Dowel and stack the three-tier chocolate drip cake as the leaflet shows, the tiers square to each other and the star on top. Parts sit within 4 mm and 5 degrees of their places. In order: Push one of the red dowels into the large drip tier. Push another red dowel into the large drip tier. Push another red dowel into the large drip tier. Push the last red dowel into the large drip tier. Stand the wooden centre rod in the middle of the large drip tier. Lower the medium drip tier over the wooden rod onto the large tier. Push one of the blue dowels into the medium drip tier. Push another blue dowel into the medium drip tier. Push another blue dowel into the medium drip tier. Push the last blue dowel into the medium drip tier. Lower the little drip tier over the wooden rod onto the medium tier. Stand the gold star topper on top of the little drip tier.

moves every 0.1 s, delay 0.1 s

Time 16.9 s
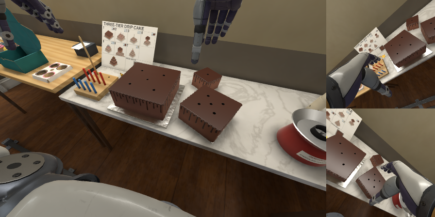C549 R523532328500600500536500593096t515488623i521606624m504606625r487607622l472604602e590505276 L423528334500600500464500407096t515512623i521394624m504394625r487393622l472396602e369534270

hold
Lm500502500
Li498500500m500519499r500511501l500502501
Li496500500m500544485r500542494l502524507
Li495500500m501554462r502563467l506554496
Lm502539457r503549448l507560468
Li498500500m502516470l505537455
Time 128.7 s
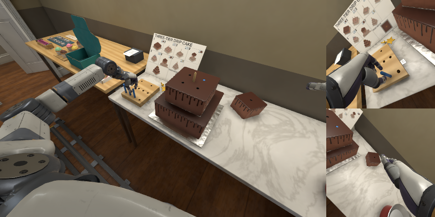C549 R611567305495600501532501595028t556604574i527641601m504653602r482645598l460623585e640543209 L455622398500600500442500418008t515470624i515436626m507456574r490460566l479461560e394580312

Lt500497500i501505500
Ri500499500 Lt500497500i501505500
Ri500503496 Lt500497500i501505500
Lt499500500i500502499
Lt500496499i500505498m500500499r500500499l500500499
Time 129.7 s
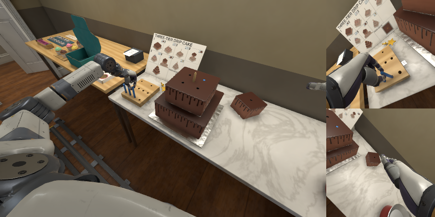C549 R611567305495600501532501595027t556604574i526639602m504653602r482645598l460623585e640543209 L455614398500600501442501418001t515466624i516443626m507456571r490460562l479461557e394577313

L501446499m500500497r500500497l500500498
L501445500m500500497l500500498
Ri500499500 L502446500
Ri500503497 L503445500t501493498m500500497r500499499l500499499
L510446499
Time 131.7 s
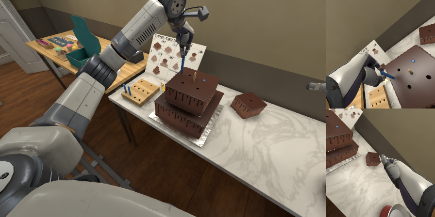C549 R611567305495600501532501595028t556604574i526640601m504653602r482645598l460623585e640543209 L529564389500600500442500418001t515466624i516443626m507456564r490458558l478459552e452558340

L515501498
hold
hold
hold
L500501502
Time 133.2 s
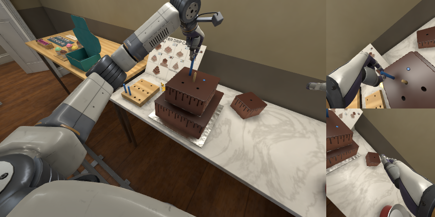C549 R611567305495600501532501595028t556604574i526640601m504653602r482645598l460623585e640543209 L535567389500600501442501418001t515466624i516443626m507456564r490458558l478459552e454560340

L497525497
L499530500
L500532500
Ri500503496 L501529500
Ri500499500 L500521500
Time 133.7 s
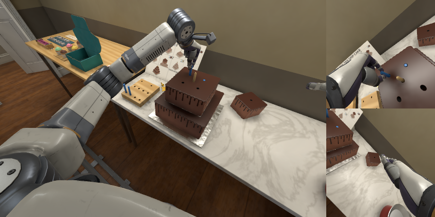C549 R611567305495600501532501595028t556604574i527641601m504653602r482645598l460623585e640543209 L534581388503600504442505419001t515466624i516443626m507456564r490458558l478459552e449570338

Ri500503496 L500512500
L500506500
hold
hold
Ri500499500
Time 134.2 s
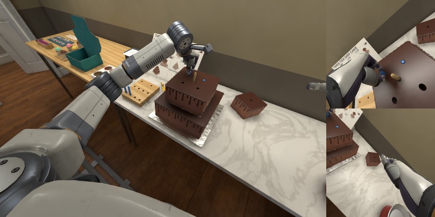C549 R611567305495600501532501595028t556604574i526641600m504653602r482645598l460623585e640543209 L534587388503600504442505419001t515466624i516443626m507456564r490458558l478459552e448572338

Ri500503496 Lt501495499i500505498
Lt500498500i500502500
Lt500501500i500499500
Lt500503500i500497500
Lt500505500i500495500
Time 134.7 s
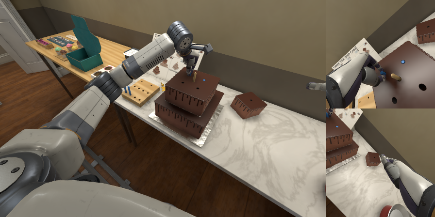C549 R611567305495600501532501595028t556604574i526641600m504653602r482645598l460623585e640543209 L534586388503600504442505419004t515468624i516442626m507456564r490458558l478459552e448572338

Ri500499500 Lt500507500i499491500m500501504r500500503l501502502
Ri501503496 Lt500503500i499494500m500500504r500500504l500502503
Lm500500503r500501503l500501502
Lm500500502r500500502l500500502
Lm500500502r500500502
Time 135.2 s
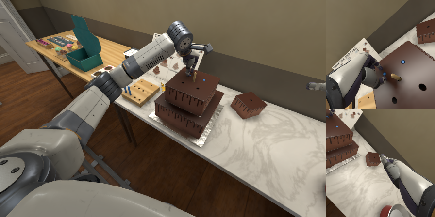C549 R611567305495600501532501595028t556604574i527641600m504653602r482645598l460623585e640543209 L534586388503600504442505419012t515473624i515434626m507457569r490459561l478460555e448572338

L500498500m500500502r500500502l501500502
Ri500499500 L500488500m500500502r500500502
L498476500m499500502r500500502l500500502
Ri500503496 L492467501m499500502r500500502l500500502e497479504
L482465503m500500502e490480503
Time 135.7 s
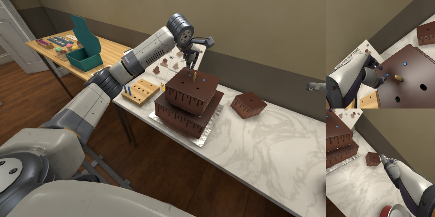C549 R611567305495600501532501595027t556604574i526638603m504653602r482645598l460623585e640543209 L533577388503600504442505419012t515472624i515434626m506457572r490459565l478461558e448567339

L466477506m500500502r500501501l501500501e477491500
L454492509499500501500m500500502r500501501
L448500511
L448501510
L449500509499500500500
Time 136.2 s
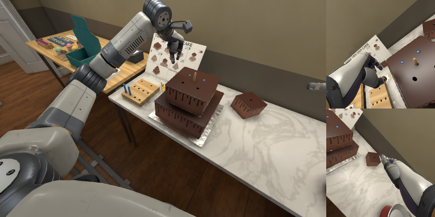C549 R611567305495600501532501595028t556604574i526640601m504653602r482645598l460623585e640543209 L509572392502600503442504418012t515472624i515434626m506457574r490460566l479461559e432566337

L450499509
L449500510499500501500
L448500510
L448502510499500501500e469498487
L450503510e470496486
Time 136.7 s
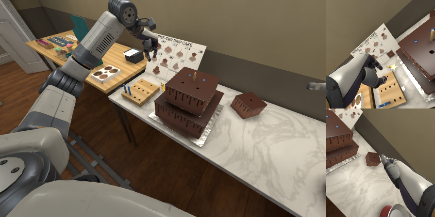C549 R611567305495600501532501595028t556604574i526640601m504653602r482645598l460623585e640543209 L482572398501600502442502418012t515472624i515434626m506457574r490460566l479461559e414566330

L451506510499500501500
L453511509
L456519508499500501500
L460525507
L467532507
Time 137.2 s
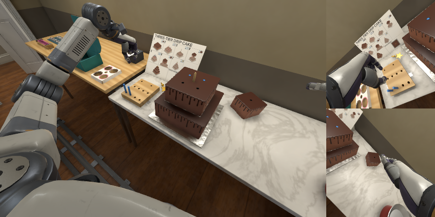C549 R611567305495600501532501595028t556604574i526640601m504653602r482645598l460623585e640543209 L457580402500600501442500418012t515472624i515434626m506457574r490460566l479461559e401568322

L474537505
L481540504
L487542503
L493543501
L496543500
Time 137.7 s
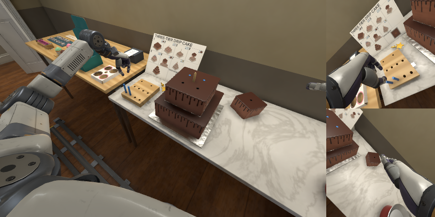C549 R611567305495600501532501595028t556604574i526640601m504653602r482645598l460623585e640543209 L447601404500600500442500418012t515472624i515434626m506457574r490460566l479461559e395574315

L499543500
L500542500
L500535500
L500526500
L500514500e500501500
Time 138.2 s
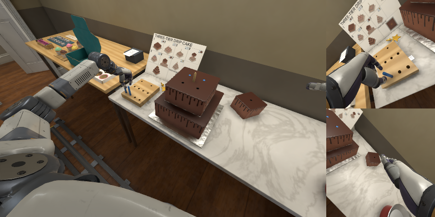C549 R611567305495600501532501595028t556604574i526640601m504653602r482645598l460623585e640543209 L447621404500600500442500418012t515472624i515434626m506457574r490460566l479461559e394580313

hold
hold
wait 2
Lt500495500i501507500
L500500500
Lt500495500i501508499
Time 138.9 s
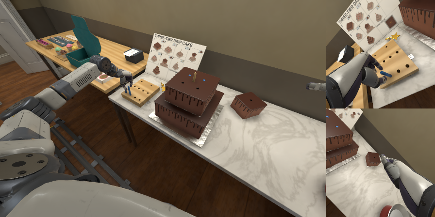C549 R611567305495600501532501595028t556604574i526641601m504653602r482645598l460623585e640543209 L447622404500600501442500418008t515470624i516437626m506457574r490460566l479461559e394579313

Ri500499500 Lt500496500i501507499
Ri500503496 Lt500496500i500506500
Lt500498499i500502499
Lt501494498i501505498m500500498r500500498l500500499
Lt501493497i501506497m500500497r500500497l500500497
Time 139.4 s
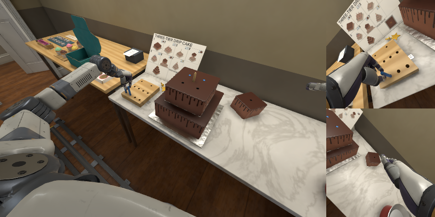C549 R611567305495600501532501595028t556604574i526640601m504653602r482645598l460623585e640543209 L447622404500600501442500418002t515467625i516443626m506457574r490460566l479461559e394579313

Ri501503496 L500498500t500492498i501507498m500500497r500500497
L500487500m500500497r500500497l501500497
Ri500499500 L500472500i501507498m500500497r500500497
Ri500503496 L500458500t501493498m500500497r500500497l501499498
L500449500499500500500
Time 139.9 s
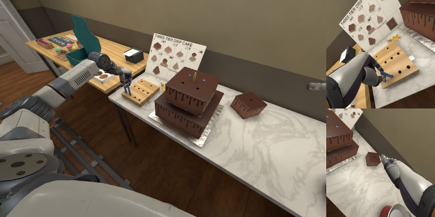C549 R611567305495600501532501595027t556604574i526639602m504653602r482645598l460623585e640543209 L447614404500600501442501418001t515466624i516443626m506457569r490460561l479461555e394576314

L501445500m500500497r500499498l500499498
L501445500
Ri500499500 L501444499
Ri501503496 L503444498m500499498r500499499
L510446496
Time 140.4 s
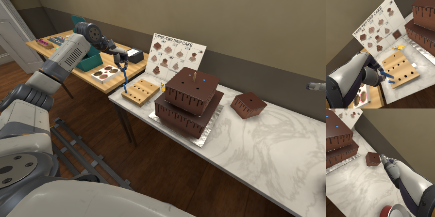C549 R611567305495600501532501595027t556604574i526639602m504653602r482645598l460623585e640543209 L447585404500600500442500418001t515466624i516443626m506456566r490459559l479459553e397568320

L518450493500501500500
L526458488500505500500i501508497r500499499e514483513
Ri500503496 L533468485500510500500
Ri500499500 L539480482500514500500
Ri500503496 L544489480500517500500
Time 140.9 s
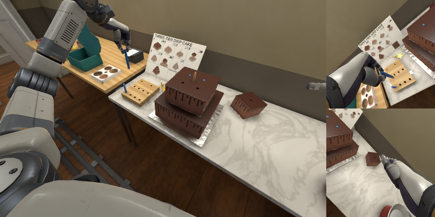C549 R611567305495600501532501595028t556604574i527641600m504653602r482645598l460623585e640543210 L460562398500600500434500425002t515466624i516444625m506455565r490458558l479459553e406561327

L548496478500517500500
L550501477500516500500
L551504477499515500500
Ri500499500 L551504477499515500500
Ri500503497 L551504477500515500500
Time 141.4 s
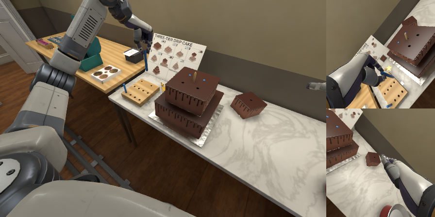C549 R611567305495600501532501595028t556604574i526641600m504653602r482645598l460623585e640543209 L487561386500600500415500448002t515466624i516444625m506455565r490458558l479459553e418562333

L550504477500515500500
L550504477500515499500
Ri500500499 L550503477500515499500e530499508
Ri500500499 L551504477500515500500
Ri500500499 L551503477500515500500
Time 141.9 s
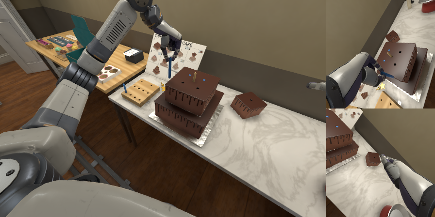C549 R611567305495600501532501595028t556604574i526641600m504653602r482645598l460623585e640543209 L514563373500600500403500474002t515466624i516444625m506455565r490458558l479459553e435563338

Ri501503496 L549503477500514500500
L546503478500514500500
L538503483500511499500
L528502488500508499500
Ri500503496 L514501493
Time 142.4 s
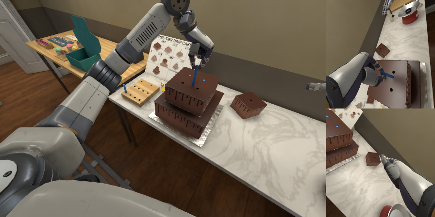C549 R611567305495600501532501595028t556604574i527640601m504653602r482645598l460623585e640543209 L538565363500600500400500498002t515466624i516444625m506455565r490458558l479459553e453563339

hold
hold
hold
L500500501500501500500
hold
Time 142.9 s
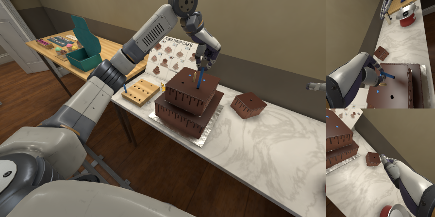C549 R611567305495600501532501595028t556604574i526640601m504653602r482645598l460623585e640543209 L540565361500600501400500500002t515466624i516444625m506455565r490458558l479459553e454563339

L500500500
hold
L499503500
L500506500
L500507500
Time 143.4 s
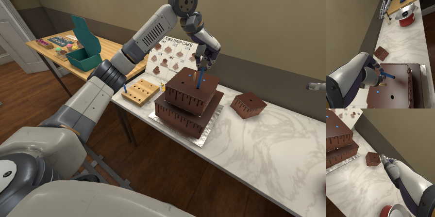C549 R611567305495600501532501595028t556604574i526641601m504653602r482645598l460623585e640543209 L540566362500600501400500501002t515466624i516444625m506455565r490458558l479459553e454563339

hold
hold
hold
L500507500499500499500
L499515500
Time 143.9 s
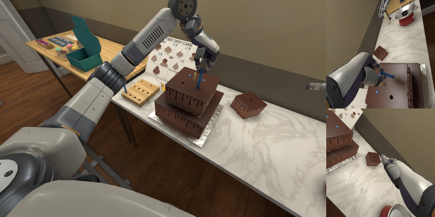C549 R611567305495600501532501595028t556604574i526641601m504653602r482645598l460623585e640543209 L540567361500600500400500501002t515466624i516444625m506455565r490458558l479459553e453565339

Ri500499500 L499524501
Ri500503496 L500530501
L500531500
L500529500
L500521500
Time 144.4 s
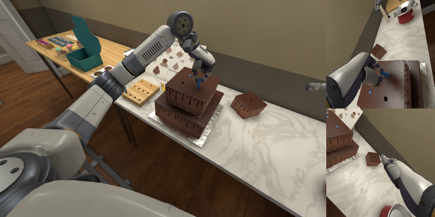C549 R611567305495600501532501595028t556604574i526640601m504653602r482645598l460623585e640543209 L540582361501600500400501501002t515466624i516444625m506455565r490458558l479459553e450574337

L500513500
L500505500
Ri500499500
Ri501503496
hold
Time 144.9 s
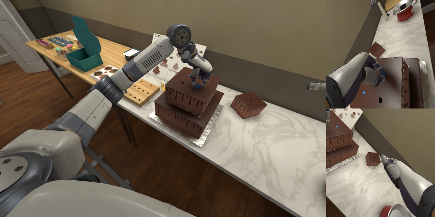C549 R611567305495600501532501595027t556604574i526639602m504653602r482645598l460623585e640543209 L540587362501600500400501501002t515466624i516444625m506455565r490458558l479459553e449576337

Lt500494499i501505499
Lt500498500i500502500
Ri500503496 Lt500501500i500499500
Ri500499500 Lt500503499i500497499
Ri500503496 Lt500505499i499495499
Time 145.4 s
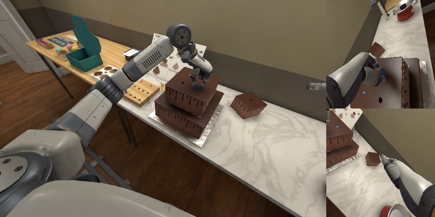C549 R611567305495600501532501595028t556604574i527640601m504653602r482645598l460623585e640543209 L540586362501600500400501501004t515468624i516442626m506455564r490458558l479459553e449576337

Lt500507500i499491500m500500502r500502503l500501502
Lt500503500i499494500m500503504r500503504
Lm500503505r500501506l500501505
Ri500499500 L500498500t500499500m500502504
Ri500503496 L500488500m500500502r500499503l500500504
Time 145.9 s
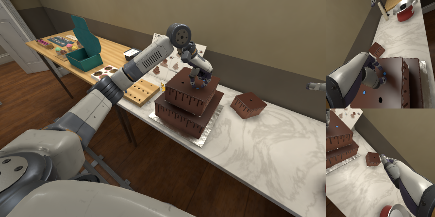C549 R611567305495600501532501595028t556604574i526640601m504653602r482645598l460623585e640543209 L540586362501600500400501501011t515472624i515434625m506458570r490460564l479461557e449576337

L499476500m500500502r500500502
L493467503500498500500m500500502e498479505
L485466507500496500500
Ri500499500 L470477514500492500500m500499502
Ri501502497 L458492520500488500500
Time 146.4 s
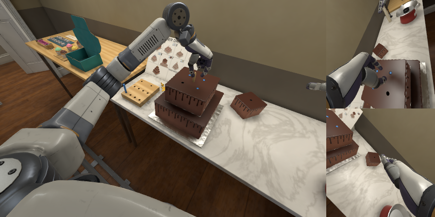C549 R611567305495600501532501595028t556604574i526640601m504653602r482645598l460623585e640543210 L533572365501600500400501494011t515472624i515434625m507458572r490460566l478461559e445568339

Ri501503496 L452500524500487500500
L451501524500487500500m500499501
L452500523500487500500
L453499522500487500500m500499501
Ri500503496 L453500523500487501500
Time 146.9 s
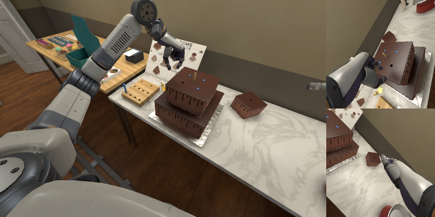C549 R611567305495600501532501595028t556604574i527640601m504653602r482645598l460623585e640543209 L507572377501600500405501470012t515472624i515434625m507457573r490460566l478461559e426569335

L452500523500487501500
L452501524500487501500
L452500524500487500500
L453500523500487500500
L453500523500487500500e477492490
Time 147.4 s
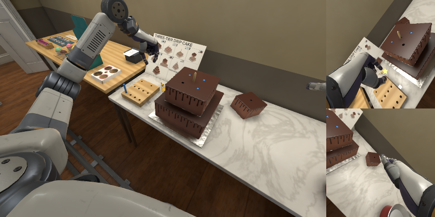C549 R611567305495600501532501595028t556604574i526640601m504653602r482645598l460623585e640543209 L481571390501600500415501447012t515472624i515434625m507457574r490460566l478461559e412568329

L452501523500486501500e479493490
L452502522500486501500e482496490
L456506521500485500500e484498490
L459511521500483500500
L463518518500485501500
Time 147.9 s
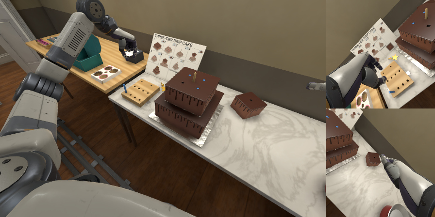C549 R611567305495600501532501595028t556604574i526640601m504653602r482645598l460623585e640543209 L456574402501600500433500426012t515472624i515434625m507457574r490460566l478461559e403566324

L466523516501488501500
L470530514501493500500
L475536512500497500500
L481541510
L487543507
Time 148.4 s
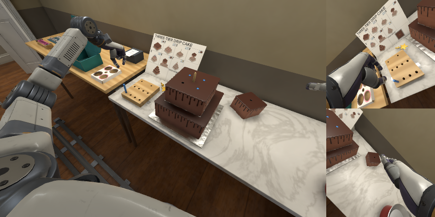C549 R611567305495600501532501595028t556604574i526640601m504653602r482645598l460623585e640543209 L441591409500600500442500418012t515472624i515434625m507457574r490460566l478461559e398571319

L493544504
L496544502
L499544500
L500541500
L500536500
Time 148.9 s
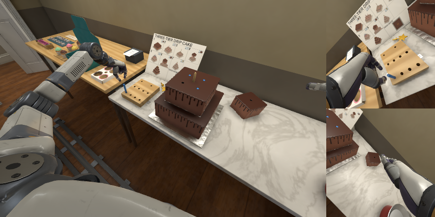C549 R611567305495600501532501595028t556604574i526640601m504653602r482645598l460623585e640543209 L439615410500600500442500418012t515472624i515434625m507457574r490460566l478461559e396578315

L500527500e499506497
L501515500
hold
hold
hold
Lt500496500i500504500
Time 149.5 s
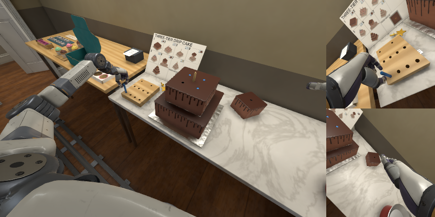C549 R611567305495600501532501595028t556604574i526641601m504653602r482645598l460623585e640543209 L439622410500600500442500418012t515472624i515434625m507457574r490460566l478461559e396580315

hold
Li500504500
Lt500497500i500504500
Lt500497500i501504500
Ri500499500 Lt500497500i501504500
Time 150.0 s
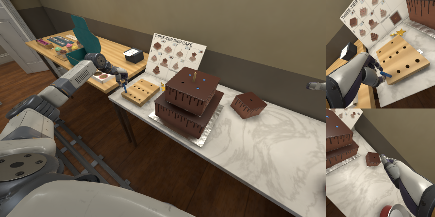C549 R611567305495600501532501595028t556604574i526641601m504653602r482645598l460623585e640543209 L439622410500600500442500418003t515467624i516440625m507457574r490460566l478461559e396580315

Ri500503496 Lt500497500i501504500
Lt500499500i500501500
Lt500495498i500505498m500500499r500500499l501500499
Lt501494498i501506498m500500497r500500497l501500497
L500493500t501493498i501507498
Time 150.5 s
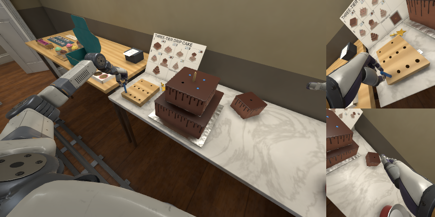C549 R611567305495600501532501595028t556604574i526641601m504653602r482645598l460623585e640543209 L439622410500600500442500418001t515466624i516442625m507457573r491460564l479460558e396580315

L500480500m500500497r500500497l500500497
Ri500499500 L500465500m500500497r500500497
Ri501503496 L500453500m500500497l500500498
L500446500m500500497r499500497l500499498
L500445499
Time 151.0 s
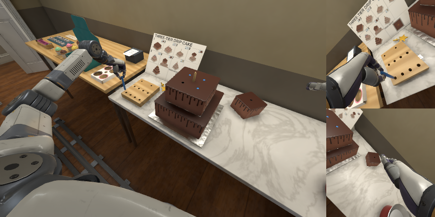C549 R611567305495600501532501595028t556604574i526640601m504653602r482645598l460623585e640543209 L439602410500600500442500418001t515465624i516443625m507456568r490460560l479460554e396574317

L501444499m500500497r500499498l500499498
L502443499
Ri500499500 L507446497
Ri500503496 L513449494m500499499r499498499
L523454490e511480511
